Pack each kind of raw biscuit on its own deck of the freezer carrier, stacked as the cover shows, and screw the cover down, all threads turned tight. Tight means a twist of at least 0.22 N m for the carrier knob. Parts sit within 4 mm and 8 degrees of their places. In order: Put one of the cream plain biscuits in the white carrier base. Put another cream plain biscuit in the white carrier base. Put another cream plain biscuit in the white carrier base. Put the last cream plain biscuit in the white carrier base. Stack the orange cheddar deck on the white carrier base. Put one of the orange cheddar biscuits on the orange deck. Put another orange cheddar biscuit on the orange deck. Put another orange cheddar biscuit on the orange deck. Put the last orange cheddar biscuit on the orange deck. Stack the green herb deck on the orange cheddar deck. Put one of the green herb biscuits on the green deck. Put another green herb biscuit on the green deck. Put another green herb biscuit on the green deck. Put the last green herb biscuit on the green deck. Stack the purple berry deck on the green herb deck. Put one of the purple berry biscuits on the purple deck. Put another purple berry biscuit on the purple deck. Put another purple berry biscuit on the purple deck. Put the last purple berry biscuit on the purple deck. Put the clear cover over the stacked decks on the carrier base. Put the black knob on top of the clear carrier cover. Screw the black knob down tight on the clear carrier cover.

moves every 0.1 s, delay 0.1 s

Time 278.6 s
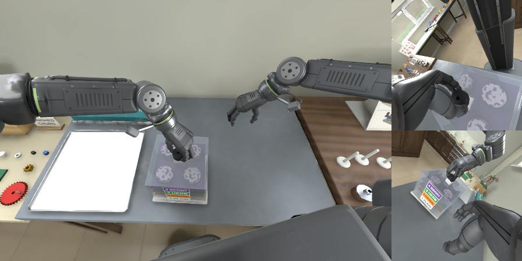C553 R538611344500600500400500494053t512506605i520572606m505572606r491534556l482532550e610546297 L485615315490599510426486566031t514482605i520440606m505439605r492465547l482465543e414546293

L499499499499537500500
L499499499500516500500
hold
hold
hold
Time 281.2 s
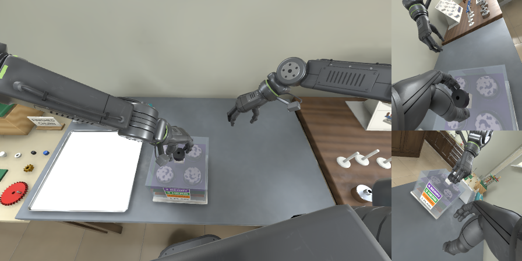C553 R538611344500600500400500494053t512506605i520572606m505572606r491534556l482532550e610546297 L486615315490599489430485431045t513490605i520432605m506432605r491466555l482467550e415524289

L498499501501431499500
L499499501501429500500e529513516
L499499499501429500500e542502516
L499500498500429501500e555484512
L499500498500429501500e557481508
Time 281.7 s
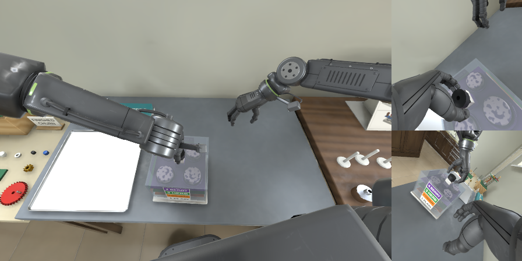C553 R538611344500600500400500494053t512506605i520572606m505572606r491534556l482532550e610546297 L486615315504599486523485404045t513490605i520432605m506432605r491466555l482467550e427528295

L498499498500441501500
L498499498500464501500
hold
hold
hold
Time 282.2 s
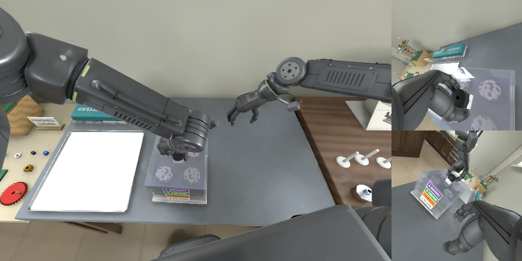C553 R537611344500600500400500494053t512506605i520572606m505572606r491534556l482532550e610546297 L486615315511599491576486436045t513490605i520432605m506432605r491466555l482467550e437526296

hold
Lt500495500i500505500m500505500
L500499499500501500500
L499499499500503500500m500505500
L499500499500504500500t500496500i500505500m499500500
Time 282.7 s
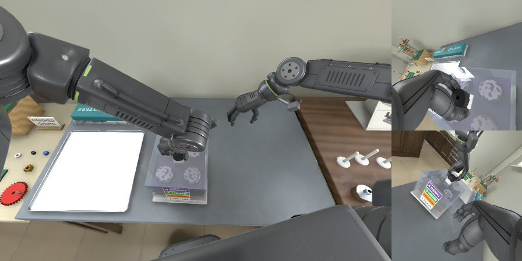C553 R538611344500600500400500494053t512506605i520572606m505572606r491534556l482532550e610546297 L486615316511599491575486436038t513486605i520436605m506435606r491466555l482467550e437525296

L499500498501507500500t500496500
L500500498501512500500t500496500i500499500m500499500e500494498
L500499498500524500500t500497499i500501500m500503499e496489495
L500499499500536500500t500490498i499506499m500507498r500500498l500500498
L500499499500551500500t500484496i499511498m500510497e469500494
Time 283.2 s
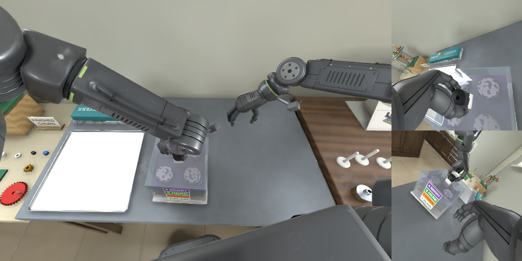C553 R538611344500600500400500494053t512506605i520572606m505572606r491534556l482532550e610546297 L486615315508599489560486422034t514483605i520437605m505436605r491466555l482467550e435523295

L500499498500563499500t500486497i499509498m500508498r500500497l501500498e445524494
L500499498500570499500t500484496i499509498m500508498l501499498e435533491
L499499498501572499500t500482495i499510498m500509498r500500498
L499499497501573499500t500480494i499511498m500510497r500500498l500500498
L500499496501572499500r500500498l500500498e485484487
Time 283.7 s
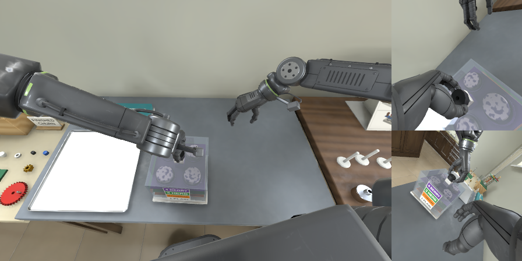C553 R538611344500600500400500494053t512506605i520572606m505572606r491534556l482532550e611546296 L486615315495599486469485406031t514482604i520439605m505438605r492466552l482466547e415530290

L500499497501564499500r500500498
L499499499501555499500m500511497r500500498l500500498e509478496
L499499500501548499500
L499499500501550499500r500499498l500499498
L499499499500554499500
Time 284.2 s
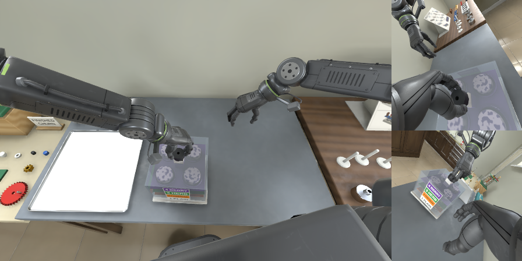C553 R538611344500600500400500494053t512506605i520572606m505572606r491534556l482532550e610546297 L485615315486599495407485465031t514482604i520439605m505438605r492466549l482466544e412526288

L498499499499561499500
L498499499499567499500e503549511
L498499498499571500500m500509497r500499499
L499499498500573500500e530524517
L499499498499563500500e534508516
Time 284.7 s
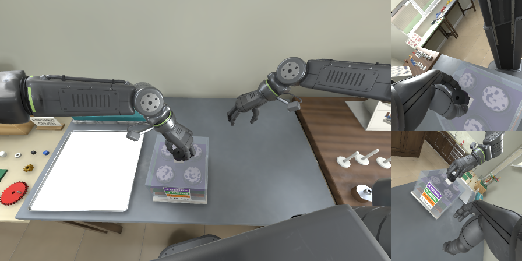C553 R538610344500600500400500494053t512506605i520572606m505572606r491534556l482532550e610546297 L485615315488599509418485556031t514481604i520439605m505438605r492465548l482465543e414545293

L499499498499540500500
hold
hold
Lt498480494i499511497r500499499
hold
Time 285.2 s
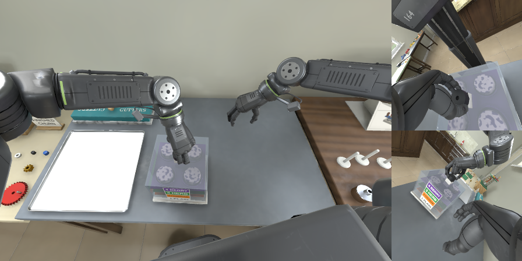C553 R538611344500600500400500494053t512506605i520572606m505572606r491534556l482532550e611546296 L486615315494599512452487586031t514482604i520439605m505438605r492464547l482465543e420545295

L500499499500499500500t499489498i499506499m500505499
L500499499500497500500t500499500i499500500m500501500r500501500
L500499499500485500500t501501500i500499500m500499500e494494497
L501499499500463501500t501501500i500498500m500498500
L501499499500443501500t500501500i500498500m500498500e475483487
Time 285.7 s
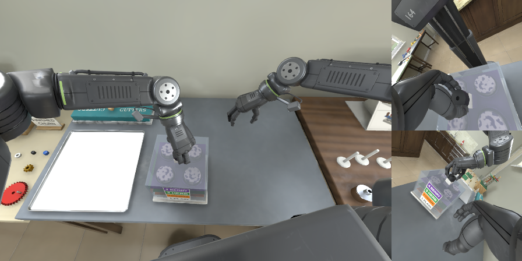C553 R538611344500600500400500494053t512506605i520572606m505572606r491534556l482532550e611546297 L486615315492599511443486581034t514484604i520438605m505437605r492465547l482465543e417544295

L500499499500431500500t500502500i500497500m500497500
L499499499500429499500t500505500i500495500m500496500r500500501l500501502e485461485
L500498498500430498500t499505500m500497500r500501505l501502503
L501498498500438498500t499503500l500501504e534427491
L502498498500454498500i500499500
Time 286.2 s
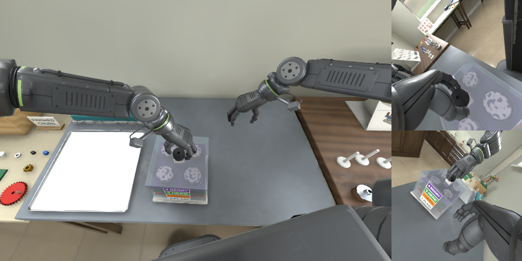C553 R538610344500600500400500494053t512506605i520572606m505572606r491534556l482532550e611546297 L486615315485599500401485495044t514489604i520432605m505432605r492465550l482467545e416524289

L501498499500470499500l500500502
L499499499499480500500r500500502e537470495
L498499498499484500500l500500501e512490497
L498500498499485499500l500500501
L499499498500484499500r500500502l500500501
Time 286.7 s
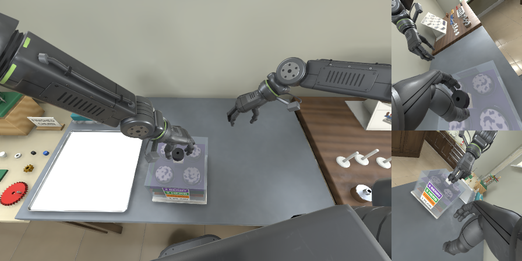C553 R537611344500600500400500494053t512506605i520572606m505572606r491534556l482532550e610546297 L485615315487599493412485455045t513489604i520432605m505432605r492466553l482467548e427511287

L499499500501484499500l500500501
L500499500501484500500e473526504
L500500500501483500500r500500501l501500501
L500500499500469500500
L499500499500450500500
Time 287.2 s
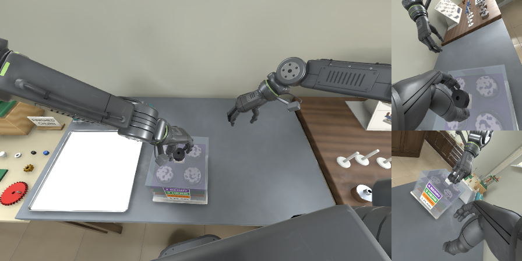C553 R538611344500600500400500494053t512506605i520572606m505572606r491534556l482532550e610546297 L486615315489599490426486434045t513489604i520432605m505432605r492466555l482467549e417522288

L498499500500436500500e504527512
L498499500501429500500
L499499500501428500500
L499500499500427501500e547495514
L498500498500427501500e559479509
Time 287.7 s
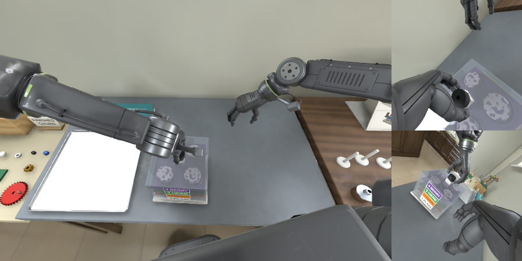C553 R538611344500600500400500494053t512506605i520572606m505572606r491534556l482532550e610546297 L486615315503599485513485402045t513489604i520432605m505432605r492466555l482467550e424530295

L498499498500429501500
L499499498501447501500
L498499498500470501500
hold
hold
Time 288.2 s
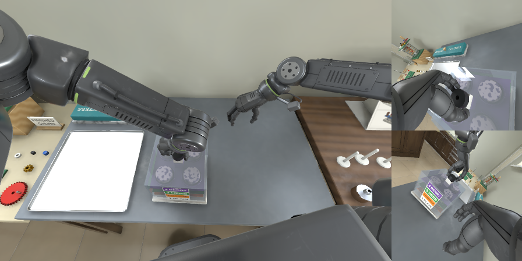C553 R537611344500600500400500494053t512506605i520572606m505572606r491534556l482532550e610546297 L485615316511599492579486441045t513489604i520432605m505432605r492466555l482467550e436527297

hold
L500500498500501500500t500498500i500502500m500501500
L500500499500502500500t500495500i500505500m500505500
L500500499500503500500
L499499499500504500500t500495500i500505500m500505500
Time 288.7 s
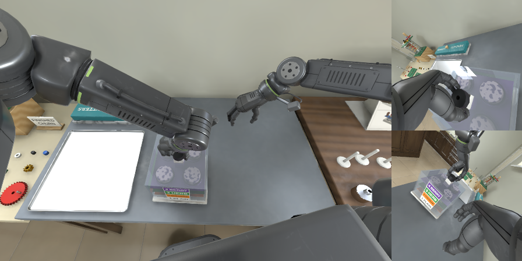C553 R538610344500600500400500494053t512506605i520572606m505572606r491534556l482532550e610546297 L486615316511599491579486441040t513487604i520435605m505435605r492466555l482467550e437527297

L499499498500507500500t500496500i500505500m500505500
L500499498500512500500t499496500i500505500m500499500e500492498
L500499498500524500500t500496499i499502499m500502499
L500499499501536500500t500488497i499506498m500506498r500500498l500500499e490488494
L500500498501549500500t501482495i499510498m500510497l500500498
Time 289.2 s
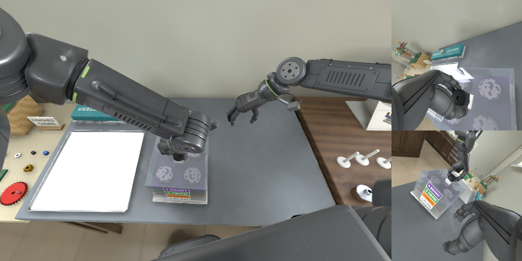C553 R538611344500600500400500494053t512506605i520572606m505572606r491534556l482532550e610546297 L486615315509599489565486426034t513483604i520437605m505437605r492466555l482467550e435524295

L501499498500558499500t500486497i499508499m500508498r500500497e458509493
L500499498500564499500t500486497i499509499m500508498l500500498e445523492
L500499498500565499500t501484496i499510498m500510497r500500498l500500498
L500499498501566500500t501482496i499511498m500511497r500500498
L501499497501565500500t501479494i499512497r500500498l501499498e477490487
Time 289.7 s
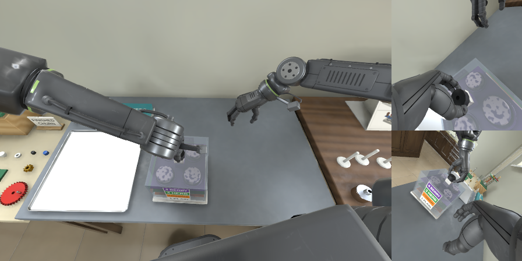C553 R538611344500600500400500494053t512506605i520572606m505572606r491534556l482532550e611546296 L486615315497599486483485403032t514482604i520438605m505438605r492466552l482467547e418528291

L500499497500562499500r500500498
L500500496499558499500r500500498l500499498e512468492
L499499497500551499500m501511497r499500498e518473496
L500499499502544499500e499501500
L500499499502539499500e475536502
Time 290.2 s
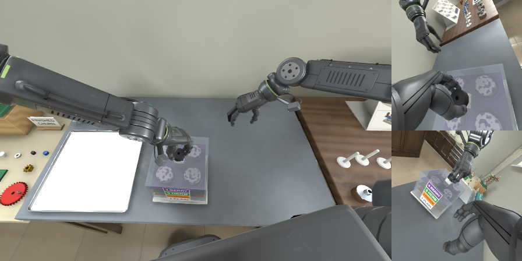C553 R538611343500600500400500494053t512506605i520572606m505572606r491534556l482532550e610546296 L486615314487599492413485452031t512482604i520439605m505438605r492466549l482466544e417520288

L499499498500540499500i498510498r500499499l500499499e465559503
L498499498499548500500
L498499498499557500500
L499499497500564500500
L498499497500566499500r500499499e520530514
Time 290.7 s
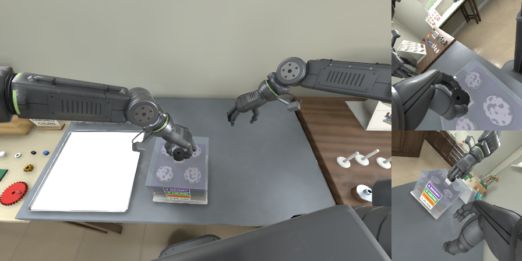C553 R538611344500600500400500494053t512506605i520572606m505572606r491534556l482532550e611546297 L486615315486599503403485520031t514482604i520439605m505438605r492465548l482465543e409543290

L498499498500567499500e530516516
L498499498500563500500e535504516
L499499498500544500500
L499499498500523500500
hold
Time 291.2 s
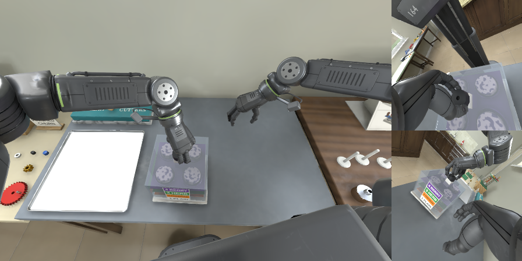C553 R538610343500600500400500494053t512506605i520572606m505572606r491534556l482532550e610546296 L485615315494599512452487587031t514482604i520439605m505439605r492464547l482465543e419546295

hold
hold
L499499498501498500500t500484496i499508498m500508497
L499499498501492500500t500495499i500503499m500503499
L500499499500471500500t500501500i500499500m500499500e486494494
